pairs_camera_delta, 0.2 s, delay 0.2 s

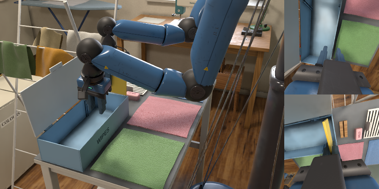R -134 -55 1190, -2 87 50, 38 -45 81, 8. L -150 43 976, -1 74 68, 92 27 -28, 30. Base. Camera 679, -1 -88 -48

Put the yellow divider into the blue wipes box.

R: position x=-22 y=+24 z=-37 rotation rx=+0.6 ry=-1.2 rz=+2.1 grip=-8 | L: position x=-3 y=-10 z=-8 rotation rx=+3.2 ry=+0.3 rz=+0.4 | base forward=+0 left=+0 turn_left=+0.0
